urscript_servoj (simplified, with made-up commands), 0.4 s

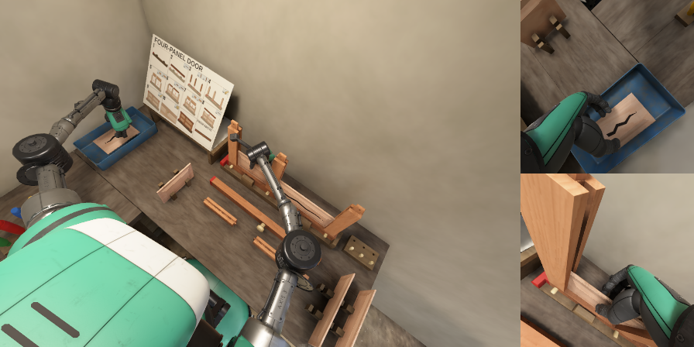R joints 86 -2 -92 56 63 -64 61, 588 119 152, -15 9 -98, 99 9 -15, 8, tips 19 27 125, 23 51 122, 4 49 119, -10 40 66, -22 39 60. L joints 57 76 -58 53 79 -86 -119, 358 713 119, -4 66 -75, 14 75 65, 51, tips 15 -14 124, 24 -80 125, 6 -80 125, -10 -40 66, -22 -39 59. Torso joints 306. Base. Camera 139 -117 964, 45 21 -87, 59 -80 12
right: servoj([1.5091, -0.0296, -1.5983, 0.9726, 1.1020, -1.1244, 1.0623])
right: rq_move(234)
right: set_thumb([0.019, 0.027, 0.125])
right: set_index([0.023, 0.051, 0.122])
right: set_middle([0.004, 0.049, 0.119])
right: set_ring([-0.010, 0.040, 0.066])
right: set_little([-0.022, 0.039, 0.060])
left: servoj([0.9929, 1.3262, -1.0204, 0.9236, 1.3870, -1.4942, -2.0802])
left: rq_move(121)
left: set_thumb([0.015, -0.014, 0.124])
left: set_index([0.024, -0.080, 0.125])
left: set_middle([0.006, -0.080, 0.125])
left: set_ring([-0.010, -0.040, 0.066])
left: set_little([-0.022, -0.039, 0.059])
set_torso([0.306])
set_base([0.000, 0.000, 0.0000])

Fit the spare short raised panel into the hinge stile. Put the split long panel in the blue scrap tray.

right: servoj([1.4963, -0.0248, -1.5970, 0.9677, 1.1085, -1.1066, 1.0344])
right: rq_move(255)
right: set_thumb([0.019, 0.053, 0.118])
right: set_index([0.020, 0.040, 0.117])
right: set_middle([0.005, 0.041, 0.115])
right: set_ring([-0.010, 0.040, 0.065])
right: set_little([-0.021, 0.039, 0.060])
left: servoj([0.9952, 1.3234, -1.0203, 0.9204, 1.3845, -1.4960, -2.0809])
left: rq_move(120)
left: set_index([0.024, -0.079, 0.125])
left: set_middle([0.006, -0.079, 0.125])
left: set_ring([-0.010, -0.040, 0.065])
set_base([0.000, 0.000, 0.0003])
